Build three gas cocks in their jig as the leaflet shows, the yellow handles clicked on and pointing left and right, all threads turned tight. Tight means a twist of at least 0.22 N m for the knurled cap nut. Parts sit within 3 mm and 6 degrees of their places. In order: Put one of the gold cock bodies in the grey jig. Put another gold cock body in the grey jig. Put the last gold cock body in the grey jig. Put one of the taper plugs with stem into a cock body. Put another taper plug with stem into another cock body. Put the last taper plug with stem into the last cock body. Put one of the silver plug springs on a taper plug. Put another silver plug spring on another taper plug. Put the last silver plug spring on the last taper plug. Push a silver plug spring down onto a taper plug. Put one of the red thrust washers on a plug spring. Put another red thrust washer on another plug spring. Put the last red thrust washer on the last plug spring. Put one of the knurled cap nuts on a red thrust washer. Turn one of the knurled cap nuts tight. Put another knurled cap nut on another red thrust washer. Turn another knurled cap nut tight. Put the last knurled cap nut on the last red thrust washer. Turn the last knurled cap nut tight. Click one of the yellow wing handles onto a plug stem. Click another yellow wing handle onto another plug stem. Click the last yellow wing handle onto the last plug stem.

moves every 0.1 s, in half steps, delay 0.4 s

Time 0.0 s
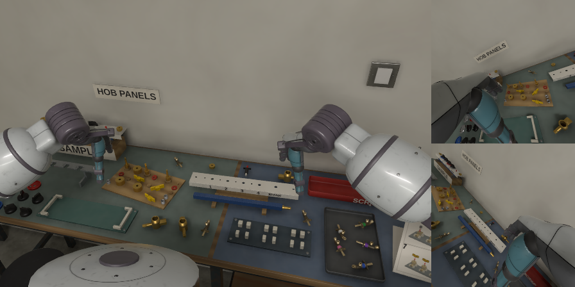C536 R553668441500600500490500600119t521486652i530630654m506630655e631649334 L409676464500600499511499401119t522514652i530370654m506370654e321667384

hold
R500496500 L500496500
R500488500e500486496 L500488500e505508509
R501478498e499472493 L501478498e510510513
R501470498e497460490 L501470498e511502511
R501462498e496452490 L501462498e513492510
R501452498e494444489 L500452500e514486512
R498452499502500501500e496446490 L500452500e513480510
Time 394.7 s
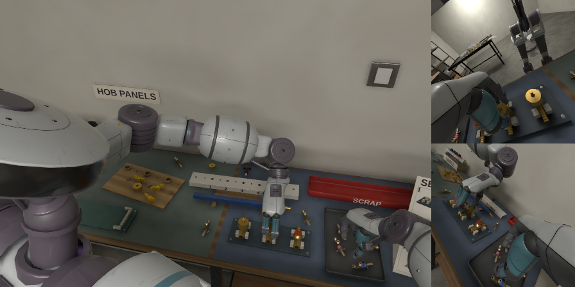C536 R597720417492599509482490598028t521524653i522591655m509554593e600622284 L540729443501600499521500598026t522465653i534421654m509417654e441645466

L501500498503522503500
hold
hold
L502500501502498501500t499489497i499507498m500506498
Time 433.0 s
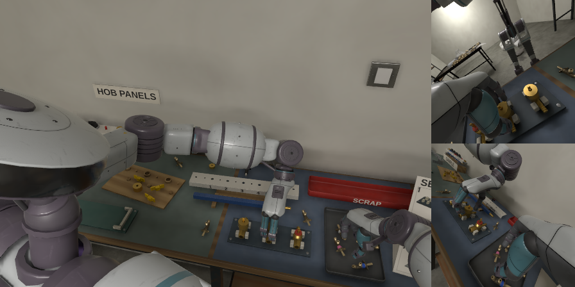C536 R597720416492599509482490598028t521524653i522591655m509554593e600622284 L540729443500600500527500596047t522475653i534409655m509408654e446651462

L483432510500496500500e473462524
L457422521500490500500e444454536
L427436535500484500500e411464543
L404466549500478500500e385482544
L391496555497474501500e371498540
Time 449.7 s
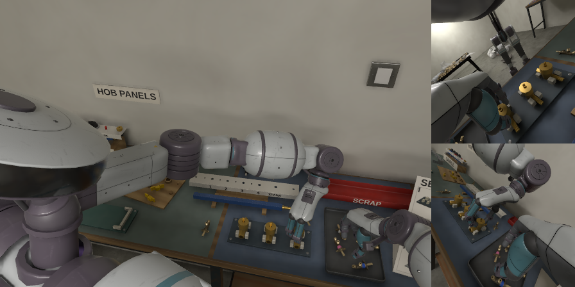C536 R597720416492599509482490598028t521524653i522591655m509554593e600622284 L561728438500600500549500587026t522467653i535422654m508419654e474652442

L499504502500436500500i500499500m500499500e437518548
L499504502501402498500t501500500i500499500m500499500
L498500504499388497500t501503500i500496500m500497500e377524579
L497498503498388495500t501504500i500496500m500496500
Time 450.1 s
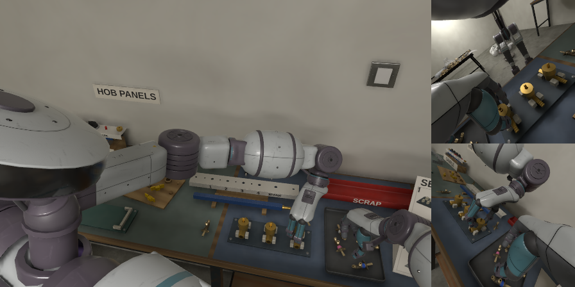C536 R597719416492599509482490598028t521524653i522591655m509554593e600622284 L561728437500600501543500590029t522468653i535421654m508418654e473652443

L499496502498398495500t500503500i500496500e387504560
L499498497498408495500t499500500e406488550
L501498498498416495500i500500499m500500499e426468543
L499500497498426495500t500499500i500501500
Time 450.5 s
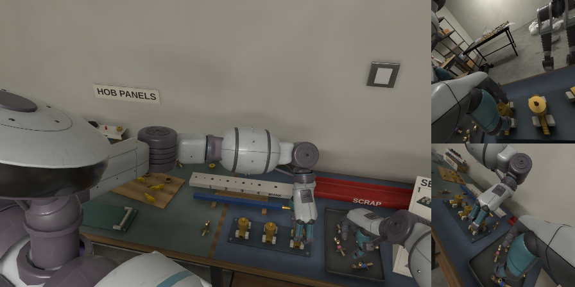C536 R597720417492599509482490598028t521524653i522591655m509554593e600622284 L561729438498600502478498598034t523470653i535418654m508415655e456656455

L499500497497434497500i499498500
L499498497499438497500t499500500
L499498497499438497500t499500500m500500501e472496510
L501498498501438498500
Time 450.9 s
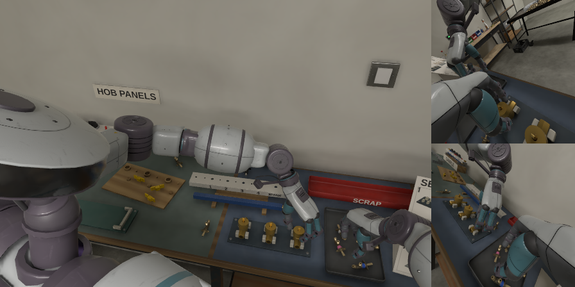C536 R597720416492599509482490598028t521524653i522591655m509554593e600622284 L561729438499600501423498564037t522471653i535416654m508413654e437653465

L499504497501440498500t500501500i500499500
L503498499502440496500m501500500
L501500498501436498500
L501500498501428498500
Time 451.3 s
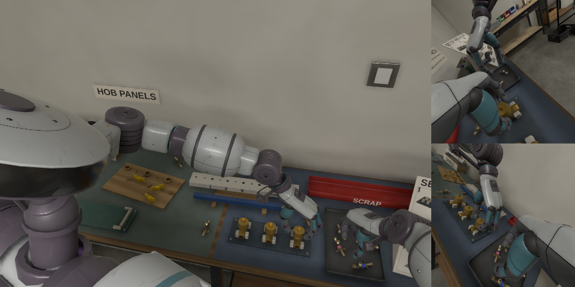C536 R597719416492599509482490598028t521524653i522591655m509554593e600622284 L561728437499600500403499524038t522471653i534413654m508412654e430648469

L503498499503420499500
L503500497503410499500e544544471
L503498497503398499500
L503500497502392501500e582542447
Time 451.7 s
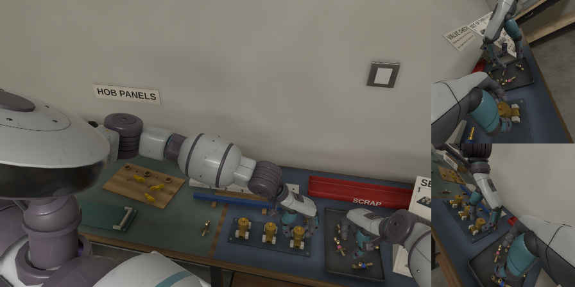C536 R597720416492599509482490598028t521524653i522591655m509554593e600622284 L561729437499600499402499479039t522472653i534413654m509412654e428653468

L503500497502402501500
L503498497504426502500
L499502497503462503500e541510474
L498500499503488503500
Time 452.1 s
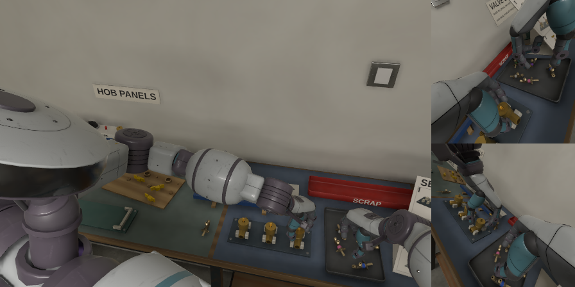C536 R597720416492599509482490598028t521524653i522591655m509554593e600622284 L561729437501600499436499423039t522472653i534413654m509412654e436663463

hold
hold
hold
L500502500500502500500m500501500
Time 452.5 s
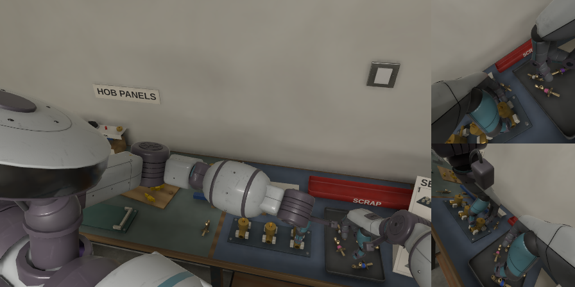C536 R597720416492599509482490598028t521524653i522591655m509554593e600622284 L562729437500600500475500403039t522472653i534413654m509412654e448669454

L500502500500506500500t500496500i500503500m500505500
L500500500500514500500i500504500
L500500500500528500500m500505500
L499500502500564500500t500497501i500504501m500499500e447474539
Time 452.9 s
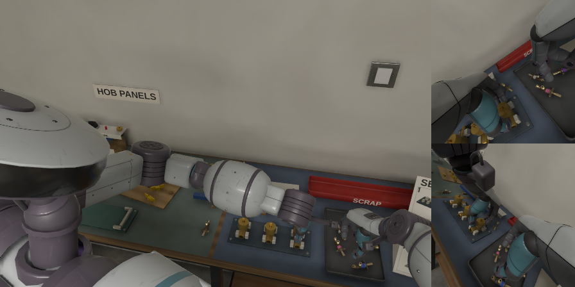C536 R597720416492599509482490598028t521524653i522591655m509554593e600622284 L562728437500600500475500403039t522472653i534413654m509412654e449668454

L497502501499598502500t500497501i500504501m500499500
L497498503499610502500t500502500i500505500e419454555
L495500502498606499500t500497499i499502499m500502499
L497498501496594498500t500491497i499505498m500505498e449452535
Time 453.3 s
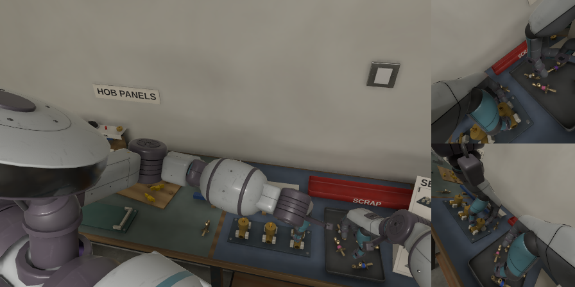C536 R597720416492599509482490598028t521524653i522591655m509554593e600622284 L562729437499600500460500408032t522468653i534416654m509417655e446668456

L499500502496580498500t501484497i498508498m499508498
L499500502496570498500t501484496i499510497m499508497e490442520
L499500502497566501500m499507498
L498498504497562501500
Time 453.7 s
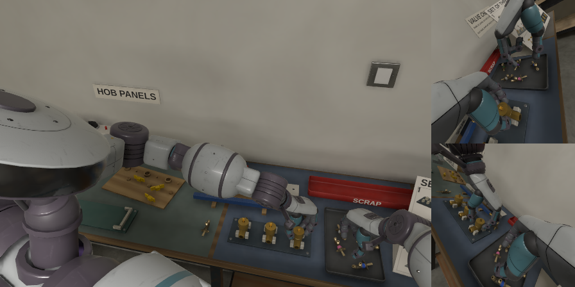C536 R597720417492599509482490598028t521524653i522591655m509554593e600622284 L561729437499600502408499461031t522468653i534417655m509416654e432659465

L499498502497558501500
L499498502497558501500i498510498
L499498502497560501500
L502498501497562501500e522548479
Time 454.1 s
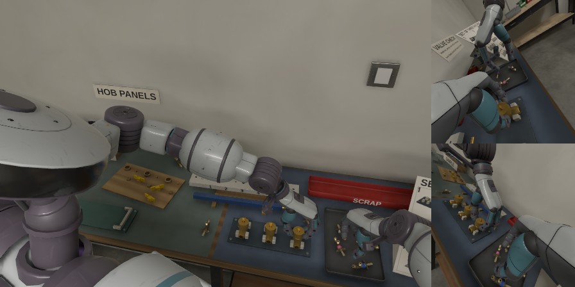C536 R597720416492599509482490598028t521524653i522591655m509554593e600622284 L561729437499600502401499510027t521465653i534418655m508418654e429648470

L502500501499566502500e532558470
L499500502499570502500
L499500502499578502500
L501500503501588503500
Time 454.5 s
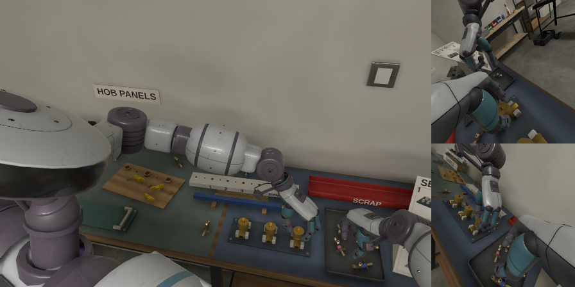C536 R597720416492599509482490598028t521524653i522591655m509554593e600622284 L561729437500600501414500551027t522465653i534417655m508418654e432648469

L502502501501598503500e609490445
L502500501503610503500
L502500501503612503500
L502500501503598503500e612470423
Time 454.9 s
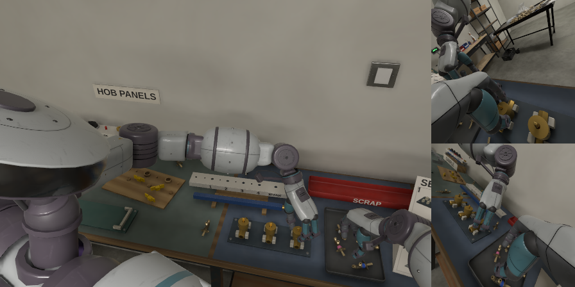C536 R597720416492599509482490598028t521524653i522591655m509554593e600622284 L561729438500600500451501587027t521465653i534417655m508418654e441658462

L502498501503576503500
L499498502505542504500
hold
Lt501489498i499508498m501505499
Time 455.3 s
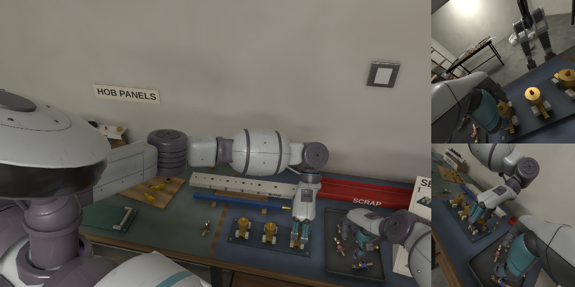C536 R597720416492599509482490598028t521524653i522591655m509554593e600622284 L562729438501600499525501597027t521465653i534418655m508418654e464656449

L499500502502500501500t501491498m501504499
Lt501489498
Lt502487497i499508498m500506498
Lm500505498
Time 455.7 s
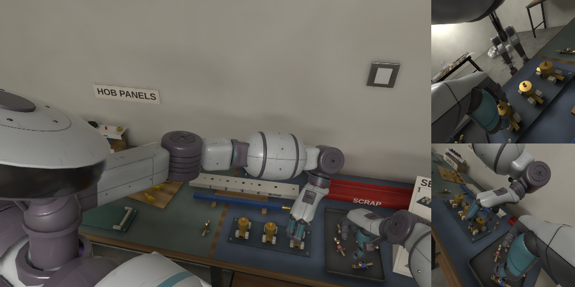C536 R597720416492599509482490598028t521524653i522591655m509554593e600622284 L562729438500600500549501587027t521465653i534418655m508418654e474652441

L499500502500498500500t501495499i499503499m500502499
L499500502500496500500t500501500i500499500m500499500
L499500502501488498500
L497500501501476498500t500501500i500499500m500499500
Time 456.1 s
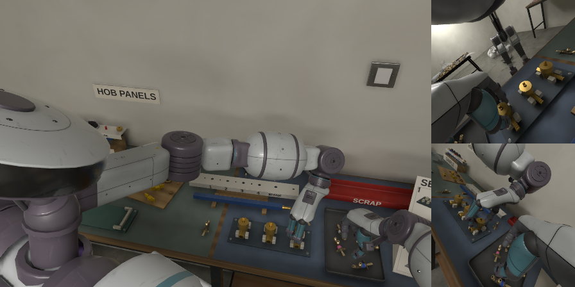C536 R597720416492599509482490598028t521524653i522591655m509554593e600622284 L562729438499600500549500587028t521466653i534418655m509418654e475652441

L497500501501442498500t500501500i500499500m500499500e444512548
L497500501501408498500t500503500i500498500m500498500
L497500503499390497500t501505500i500496500m500496500e380524583
L496500500497388497500t501504500i500496500m500496500
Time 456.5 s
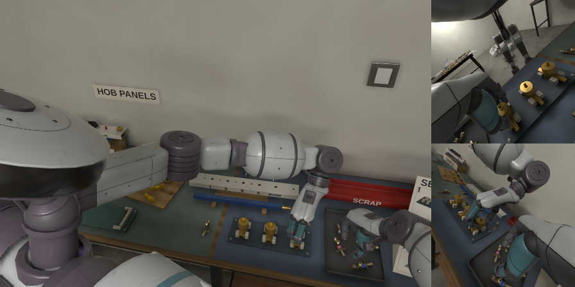C536 R597720416492599509482490598028t521524653i522591655m509554593e600622284 L562729438500600500544500590031t520467653i534417655m509417654e474652442

L498498499498396495500t500502500e383510564
L499496497498406495500m500499500e401492552
L499496497498414495500e419472545
L499500497498424495500t501500500
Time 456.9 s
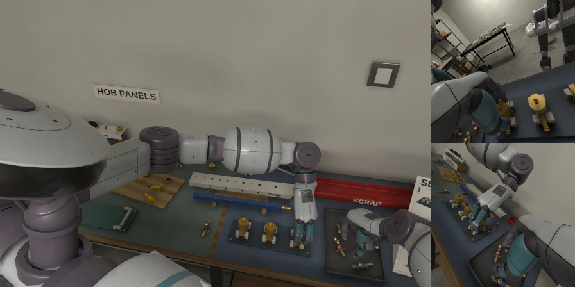C536 R597720417492599509482490598028t521524653i522591655m509554593e600622284 L562729438499600502482498598037t521471653i534414655m509414654e457656454

L499500497498432495500e454464529
L500500496498438495500
L500498496499440497500e469494511
L499498497499440497500
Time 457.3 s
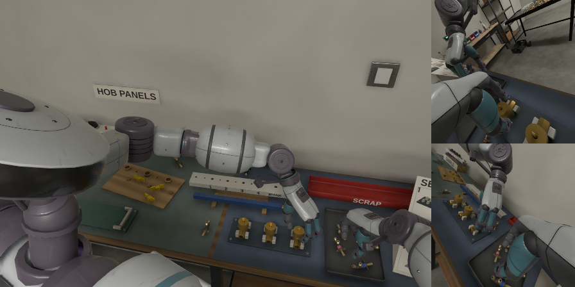C536 R597720416492599509482490598028t521524653i522591655m509554593e600622284 L561729438498600502425498566040t521472653i534412655m509412654e438654465

L499502497499438497500
L501498498501438498500
L502500496501438498500
L503500497501430498500
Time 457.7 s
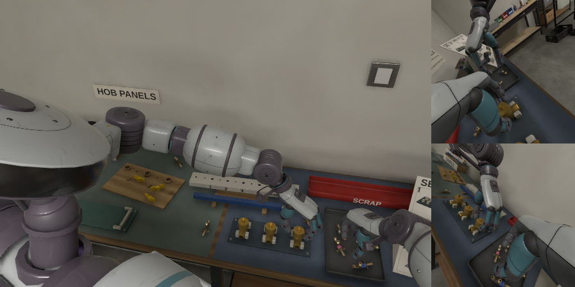C536 R597720417492599509482490598028t521524653i522591655m509554593e600622284 L561729437499600500404499527040t522472653i534412655m509412654e430648469

L503500499501422498500
L502500496503414499500e537546472
L502500496503400499500
L504498495503390499500e581544449
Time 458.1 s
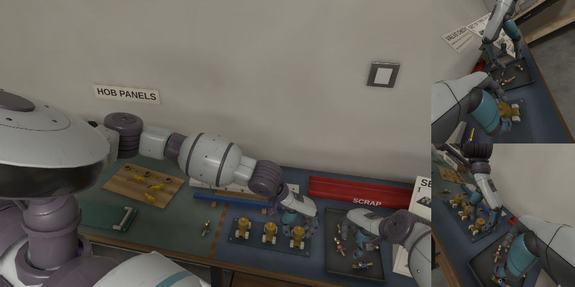C536 R597720416492599509482490598028t521524653i522591655m509554593e600622284 L561729437499600500402499482040t522472653i534412655m509412654e428653468

L504500495502400501500
L503500497504420502500
L499502497503454503500
hold
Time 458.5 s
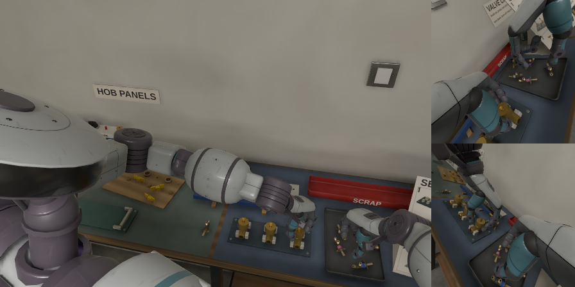C536 R597720417492599509482490598028t521524653i522591655m509554593e600622284 L561729437501600499434499425040t522472653i534412655m509412654e435663463

hold
hold
L500500500500502500500t500498500i500504499m500502500
L502500501500506500500t500495500i500507499m500505500e498490506
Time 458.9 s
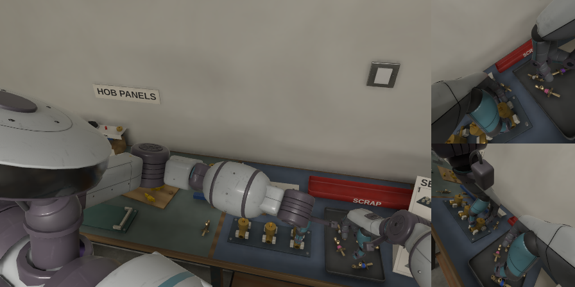C536 R597720416492599509482490598028t521524653i522591655m509554593e600622284 L562729437500600500475500403040t522472653i534412655m509412654e448670454

L500500500500514500500
L500500500500530500500t500496500i499505500m500505500
L497504501499564502500t500496500i499504500m500501500e447476539
L497502501499596502500t500501500i500499500
